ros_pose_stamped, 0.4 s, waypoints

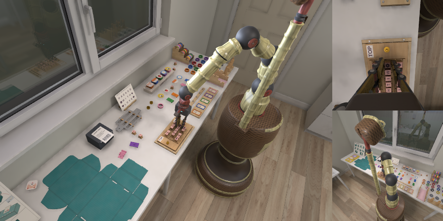R 258 452 54, -1 -1 -100, -95 -32 1, 22. Base. Camera -306 1141 1085, 50 -48 -72, -64 -77 7
pose: {position: {x: 0.2584, y: 0.4518, z: 0.0536}, orientation: {x: 0.811, y: -0.585, z: 0.000, w: 0.004}}
gripper: {position: 0.0225}
base: {forward: 0.0000, left: 0.0000, turn_left: 0.000}

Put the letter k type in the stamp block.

pose: {position: {x: 0.2594, y: 0.4515, z: 0.0710}, orientation: {x: 0.811, y: -0.585, z: 0.001, w: 0.004}}
base: {forward: 0.0000, left: -0.0001, turn_left: 0.000}
